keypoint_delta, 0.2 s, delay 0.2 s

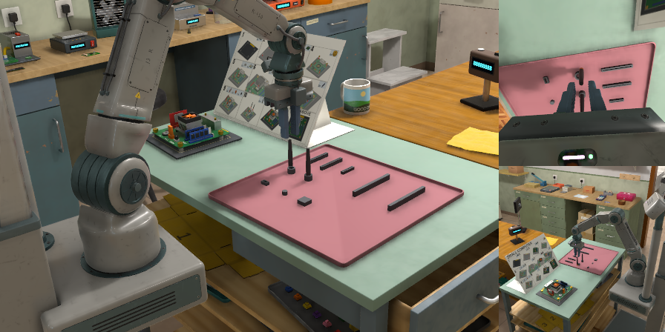R 68 519 1341, 0 100 0, 80 0 60, 21. Base. Camera 626, -2 41 91, 100 6 0

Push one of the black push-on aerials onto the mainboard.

R499506500502499499502499499 B500500500
